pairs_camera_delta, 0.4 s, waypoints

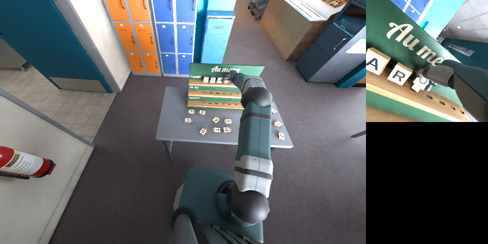R 365 -332 976, 1 20 98, 30 -94 18, 0, tips 54 64 108, 21 42 63, 5 50 121. Base. Head 16 58. Camera 828, 0 -54 -84

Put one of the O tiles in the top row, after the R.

position x=+2 y=+1 z=+3 rotation rx=+3.2 ry=+1.1 rz=-0.8 thumb thumb_x=-7 thumb_y=+4 thumb_z=-1 index index_x=-1 index_y=+0 index_z=+0 middle middle_x=+0 middle_y=-1 middle_z=+0 | base forward=+0 left=+0 turn_left=+0.0 | head pan=-0.1 tilt=+0.0
